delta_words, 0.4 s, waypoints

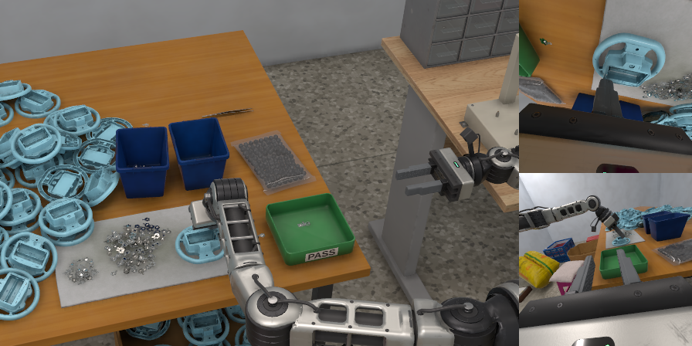R 336 1167 1294, -96 -1 -29, -29 -1 96, 38. L -54 1254 1251, -16 85 51, -96 0 -29, 0. Camera 1304, 2 66 75, 100 -3 0

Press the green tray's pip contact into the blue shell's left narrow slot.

R left 3 down 3 away 2 tipaway 0 L down 14 away 2 tipnear 2
